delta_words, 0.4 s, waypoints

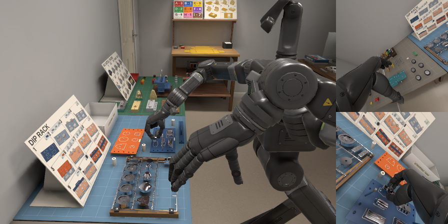R -62 629 1099, 0 100 0, -100 0 1, 17, tips 14 30 124, 23 62 126, 6 62 125, -10 43 56, -22 41 51. L 74 317 394, 0 100 0, 100 0 -3, 96, tips 15 12 123, 21 -106 124, 4 -106 125, -13 -107 122, -28 -104 102. Base. Camera 687, 0 42 91, 100 0 0

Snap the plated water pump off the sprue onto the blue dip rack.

R right 2 down 22 away 3 cw 2 close 15t501510497i499492498m500497499r500500499l500500500 L right 0 B500500500
